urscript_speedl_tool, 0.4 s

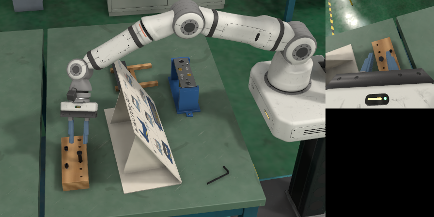R -256 1220 1240, -2 78 -62, -100 1 5, 33. Base. Camera 2195, 1 66 75, 100 -1 0

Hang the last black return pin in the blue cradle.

speedl(in_tool([-0.011, 0.003, 0.023, 0.01, 0.00, -0.01]), a=5)
rq_move(178)
set_base([0.000, 0.000, 0.000])
